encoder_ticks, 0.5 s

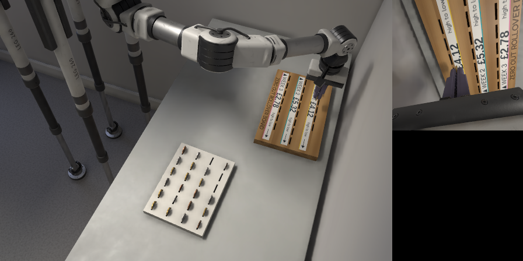R joints 15 100 -104 71 -75 80 133, 833 202 83, -1 0 -100, -99 -17 1, 2. Torso joints 609. Base. Camera 897 -682 978, -30 51 -81, 86 51 0
2224,3183,860,2852,1192,2959,3559,2,609,0,0,2048

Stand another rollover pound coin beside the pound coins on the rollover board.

2167,3160,847,2791,1179,2950,3552,0,609,0,0,2048
